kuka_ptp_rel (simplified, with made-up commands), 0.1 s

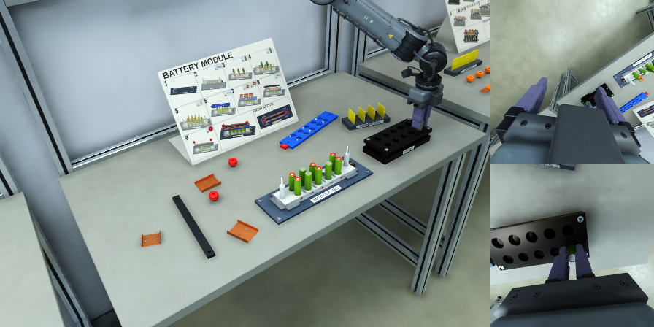R joints 2 53 -92 115 0 -61 40, 39 -193 67, 0 1 -100, -78 62 0, 17. L joints 115 -8 -125 114 -46 8 -152, 318 -39 348, 0 0 -100, 0 -100 0, 94. Torso joints 710. Base. Camera 1215 -317 747, -75 -30 -59, -31 95 -8

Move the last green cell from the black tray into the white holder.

R: PTP_REL {A1 -0.03, A2 0.69, A3 0.04, A4 1.43, A5 0.05, A6 -0.75, A7 -0.10}
R: GRIP(0.0)
